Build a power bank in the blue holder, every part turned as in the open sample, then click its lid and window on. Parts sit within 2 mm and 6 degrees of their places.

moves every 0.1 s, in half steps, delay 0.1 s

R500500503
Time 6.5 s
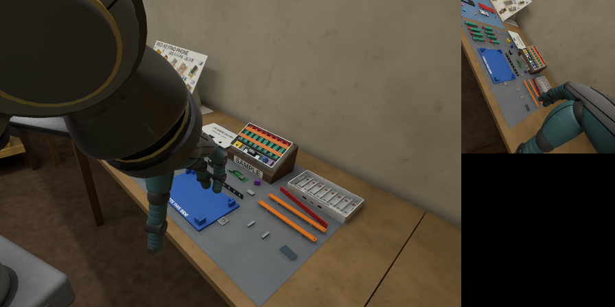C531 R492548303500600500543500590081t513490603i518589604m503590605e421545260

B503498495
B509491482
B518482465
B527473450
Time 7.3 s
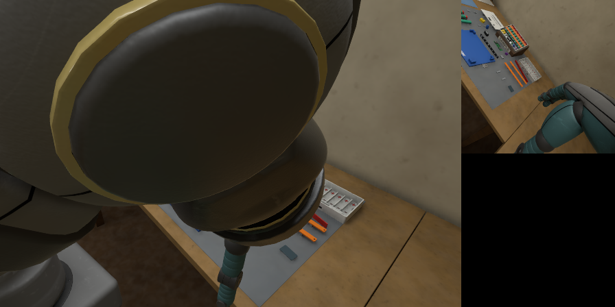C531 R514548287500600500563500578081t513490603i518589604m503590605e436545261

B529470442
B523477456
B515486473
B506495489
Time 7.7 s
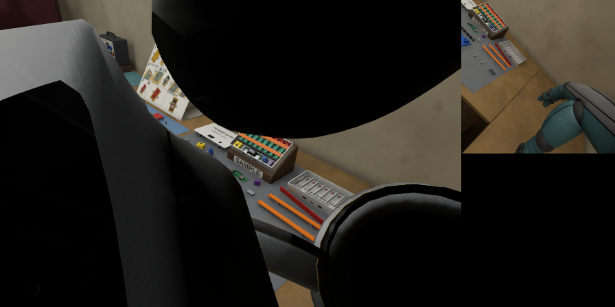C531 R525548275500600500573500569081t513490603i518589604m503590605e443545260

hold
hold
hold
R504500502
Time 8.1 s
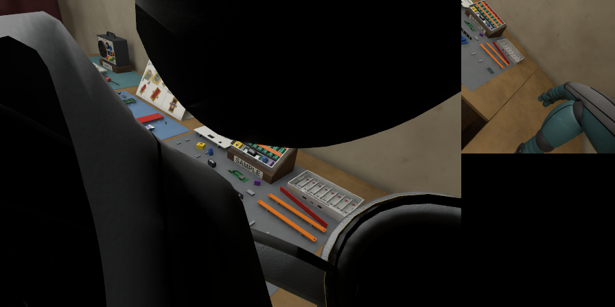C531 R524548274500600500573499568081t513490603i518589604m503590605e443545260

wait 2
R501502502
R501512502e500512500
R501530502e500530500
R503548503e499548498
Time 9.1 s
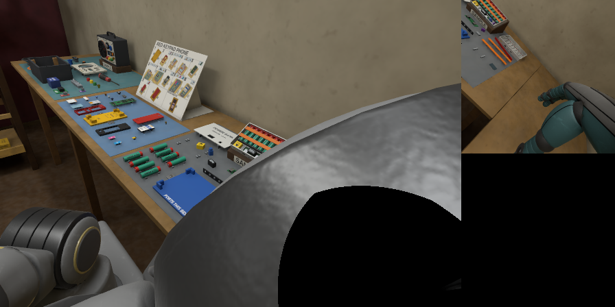C531 R525559274500600500573499568081t513490603i518589604m503590605e443557259

R501532504e505540503
hold
R501504502
hold
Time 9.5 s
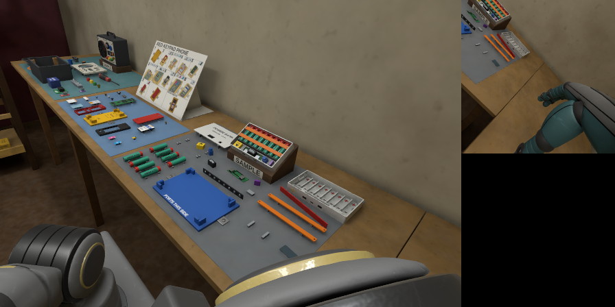C531 R525564274500600500573500568081t513490603i518589604m503590605e443562260

hold
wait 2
Rt500498499i500503498m500501499
Rt500491496i500510495m500507497
Rt498485492i500517490m500514492
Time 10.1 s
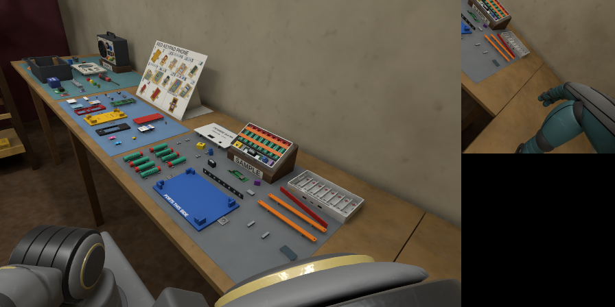C531 R524564274500600500573499568081t513488603i518590604m503590605e443562260

Rt500483488i500518487m500518488
Rt500487489m500515489
hold
hold
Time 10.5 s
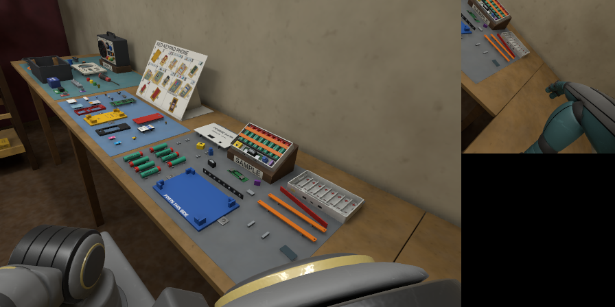C531 R524564274500600500573499568081t512470590i518609590m503610592e443562260

hold
R507510518t500501502i500498502m500496503
R515522537t500503502i500498501m500497501
R526532565t501511508i499492505m500494503
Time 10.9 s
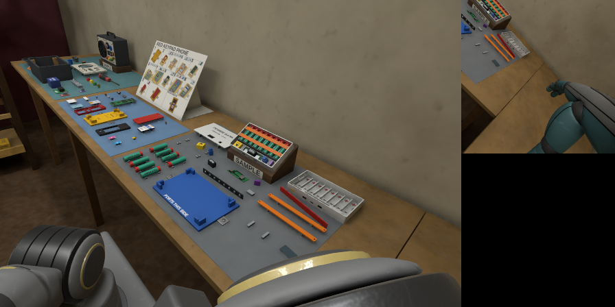C531 R525565276500600500573499568081t512470590i518609591m503609593e443562260

R534538584t500502502i500498501m500498501
R540540603t500509506i500493504m500495502
R544542612t500496498i500502500m500501500e531494505
R545542616t500502501i500498502m500499501e539490509
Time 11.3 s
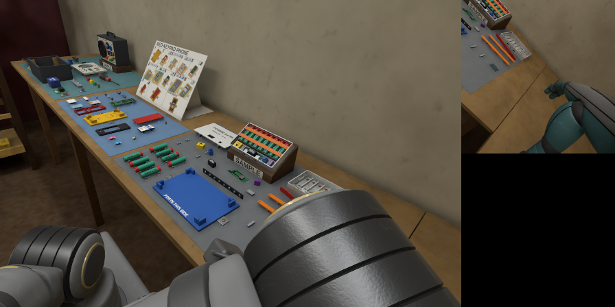C531 R532573293500600500573500568081t512477596i518603594m503604595e446561260

R547540618t500495496i500504498m500503499e546486514
R545540619e549482521
R545540619e554480527
R545538619t500498499e558478532
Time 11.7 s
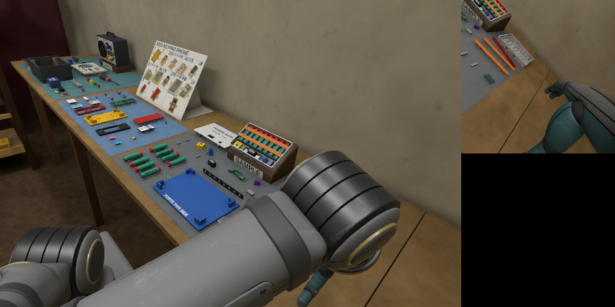C531 R539579311500600500573500568081t513473593i518606593m503607594e453559262

R547538618e563476538
R547538618e567476545
R547538618e569480551
R547538618e572482557
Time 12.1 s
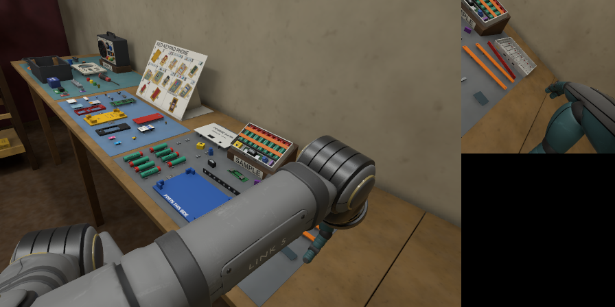C531 R547586332500600500573500568081t513472592i518607593m503607594e464555269

R547536618e573486564
R547538618e572492570
R547538618e573498577
R547538618e571506581
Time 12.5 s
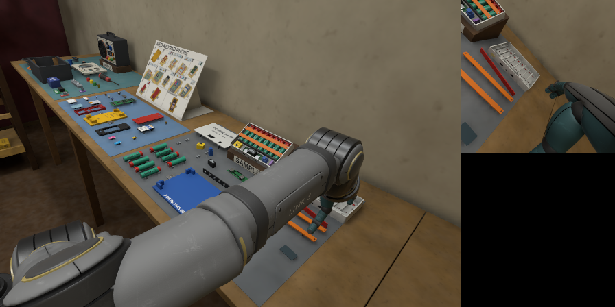C531 R555593352500600500573500569081t513472592i518607593m503607594e477552280

R547536618e569512588
R547538618e567522592
R545538616e563530596
R545540616
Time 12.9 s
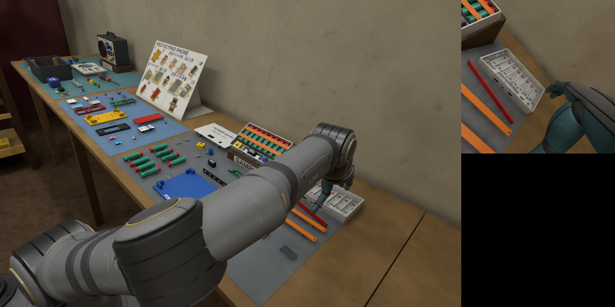C531 R563600373499600500573500569081t513472592i518607593m503607594e489554295

R545540616
R546542613
R543542607
R536540590
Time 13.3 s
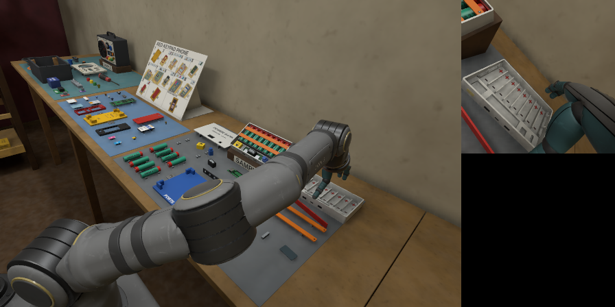C531 R571607393499600500573500569081t513472592i518607593m503607594e499562314

R528534568
R517522538
R509512516
hold
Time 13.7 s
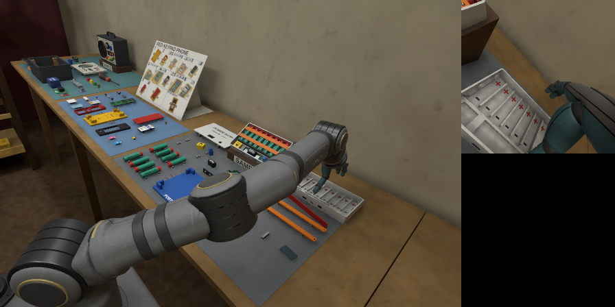C531 R575613404500600500573500568081t513472592i518607593m503607594e501570330

hold
hold
R501510502
R500522503
R501532504
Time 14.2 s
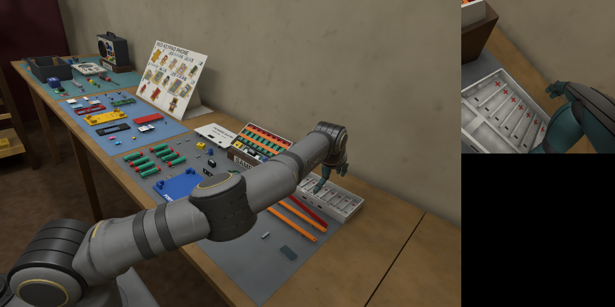C531 R575613405500600500573500568081t513472592i518607593m503607594e502571330

R500534503
R501532502
R500528500
R500520500
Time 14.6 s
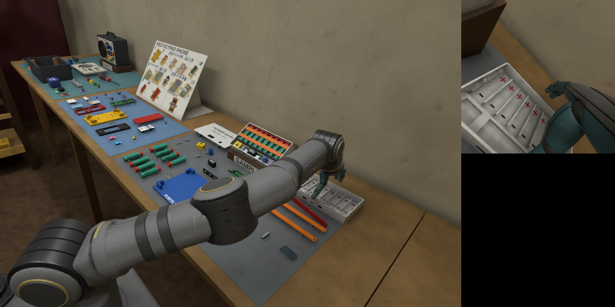C531 R575619405500600500573500568081t513472592i518607593m503607594e502573330

R500514500
hold
hold
hold
